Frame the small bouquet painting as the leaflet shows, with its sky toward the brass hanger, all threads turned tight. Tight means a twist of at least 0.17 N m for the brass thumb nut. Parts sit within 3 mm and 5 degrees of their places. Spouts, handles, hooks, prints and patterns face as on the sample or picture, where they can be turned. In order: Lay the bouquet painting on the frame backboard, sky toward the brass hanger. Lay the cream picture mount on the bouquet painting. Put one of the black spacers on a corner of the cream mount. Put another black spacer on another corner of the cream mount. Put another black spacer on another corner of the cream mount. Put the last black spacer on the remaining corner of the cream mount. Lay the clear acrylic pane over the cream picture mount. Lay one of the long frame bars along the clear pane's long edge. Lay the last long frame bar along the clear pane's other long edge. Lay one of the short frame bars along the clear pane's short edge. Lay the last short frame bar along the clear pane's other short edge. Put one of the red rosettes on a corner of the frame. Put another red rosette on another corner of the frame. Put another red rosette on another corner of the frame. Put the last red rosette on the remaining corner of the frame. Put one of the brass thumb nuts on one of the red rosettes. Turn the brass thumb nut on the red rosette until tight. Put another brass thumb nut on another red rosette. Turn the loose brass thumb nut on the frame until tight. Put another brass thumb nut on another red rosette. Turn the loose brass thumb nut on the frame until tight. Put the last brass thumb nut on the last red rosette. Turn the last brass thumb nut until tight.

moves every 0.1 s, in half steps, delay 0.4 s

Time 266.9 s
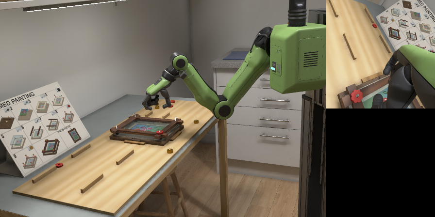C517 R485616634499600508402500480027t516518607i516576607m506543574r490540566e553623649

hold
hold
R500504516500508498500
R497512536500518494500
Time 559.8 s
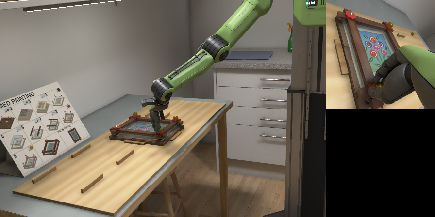C517 R484638633508600503470500595000t529544621i523555625m506558624r490543555e548560640

Rt491480506i501512501m500512502r500498508
R506498491t490474506i501515501m500515502r500497510
Rt488469507m501513502r500498507
Rt486466506r500499503
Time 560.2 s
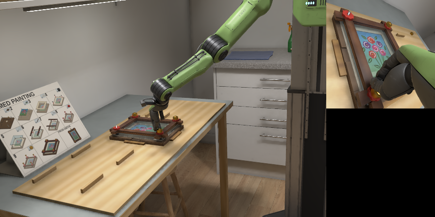C517 R484639634508600503470500596000t529549618i523556624m506556623r490543556e548560640

Rt484465505m500502500
Rt481463504
Rt485482500
R498500501500498500500t499506500
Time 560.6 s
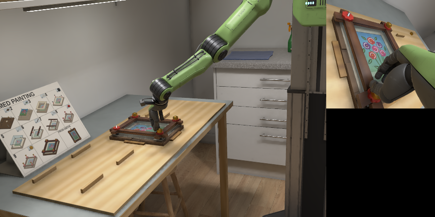C517 R483638634508600503471500596014t528541620i524570625m507571625r490540566e547559640

Rt505514500
Rt506514500
hold
hold
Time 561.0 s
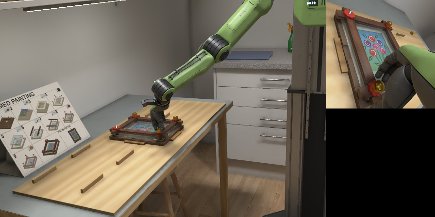C517 R485638632508600503470500595047t509509624i524570625m506571625r490540566e548560639

Rt501501500
R500500500502498499500
R500500500500492497500
R500500500502482496500
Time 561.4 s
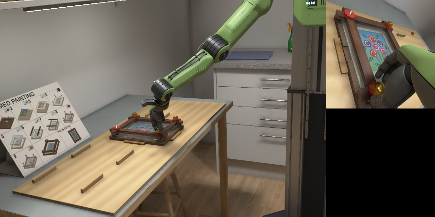C517 R484638632508600503469500595034t514522624i524570625m506571625r490540566e548560639

R500498500502472496500
R500498500502460496500
R499500498502452496500
R499500498504450495500
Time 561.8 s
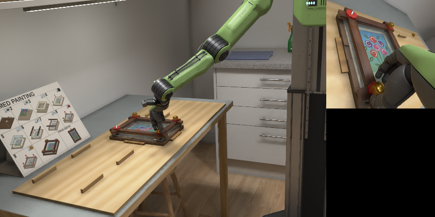C517 R484639632510599504463500593034t515522624i524570625m506571625r490540566e549561641

R500500500502460496500
R502500499502480499500
hold
R499500498
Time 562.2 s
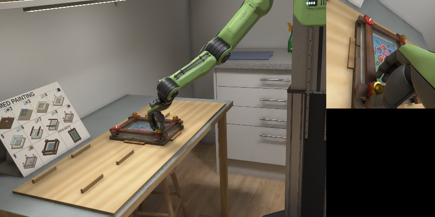C517 R484638633511599510435500576034t515522624i524570625m506571625r490540566e552564650

hold
hold
Rt500504500i500496500m500495500
hold
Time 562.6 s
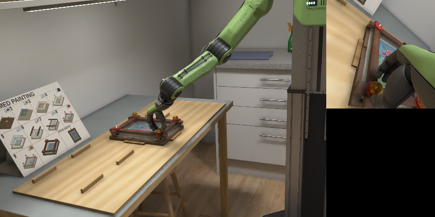C517 R484638632511599511428500570034t515522624i524570625m506571625r490540566e553565653

Rt500504500i500495500m500495500
Rt500499500i500495500m500495500
Ri500495500m500495500
R501500502i500495500m500495500
Ri500495500m500495500
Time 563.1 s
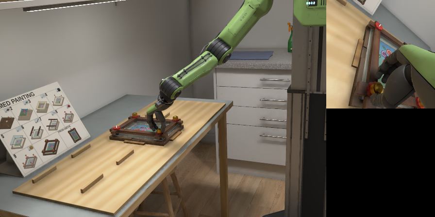C517 R484638632511599511428500570027t515525624i524567625m506567625r490540566e553565653

Ri500495500m500495500
R500500500i500495500m500495500
Rt500504499i499498499m500498499
R500500497t501513497i499495498m500495497r500501498
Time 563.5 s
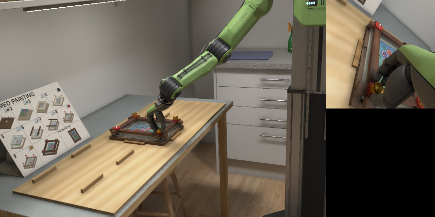C517 R484638633511599511428500570023t515524624i524561625m506561625r490540566e553565653

Rt502522494i498491496m499491495r500500497
Rt502524493i498489495m499489494r500500497
Ri498488495m499488494r500500497
Rt502523493r500500497
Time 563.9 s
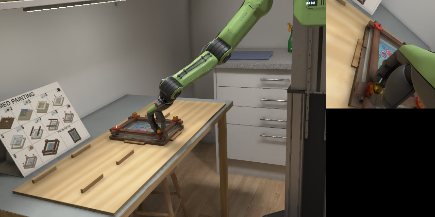C517 R484638633511599511429500570019t515525624i524558625m506558625r490540565e553565653

Rm500489495r500500497
Rr500500497
hold
Rt501523493r500501497
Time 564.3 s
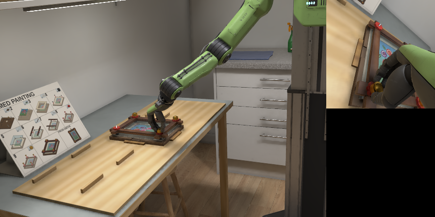C517 R484638633511599511429500570016t515527624i524558625m505557625r490540561e553565653

hold
hold
R499500498498510501500r500501499
R499500498498520501500
R499500498498524501500
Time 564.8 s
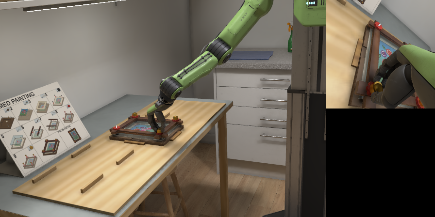C517 R484638633511599511429500570016t516527624i524558625m506557625r490541558e553565653

R500500500498524501500r499501499
R500500500498524504500
R500498500498526504500
R500498500498526501500
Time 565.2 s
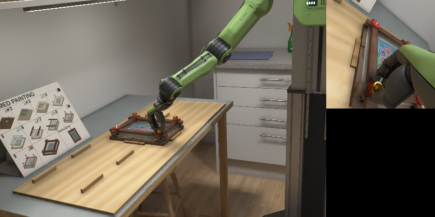C517 R484638633511599509436500576016t514527624i525558625m506557625r490542556e552564649

R500500500498526501500t507523493
R501500502500526503500
R501498502498524504500t510523493i497489496
R500498500498524504500
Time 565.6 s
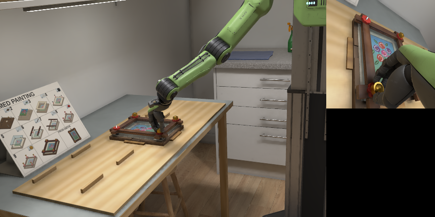C517 R484638633510599506451500587015t511527624i525557625m506558625r489543555e550562644

R500498500498524504500
R502500499500516503500t513523493
hold
Rt515523493
